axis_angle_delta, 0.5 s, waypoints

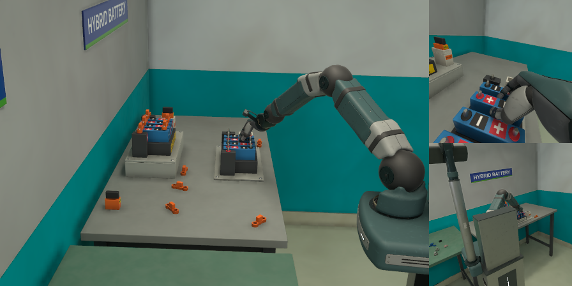R 539 -604 101, 55 -5 -84, 4 -100 8, 12, tips 15 29 123, 16 68 124, 6 44 74. Base. Camera 389 1313 798, 12 -93 -35, -99 -14 3

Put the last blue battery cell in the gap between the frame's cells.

position: 0.1 2.6 4.2; rotation: 0.35 0.68 0.65 3.1; gripper: 0.0; thumb: 0.2 1.7 -0.4; index: 0.2 -1.7 -0.4; middle: 0.0 0.0 -0.6
base: 0.0 0.0 0.0
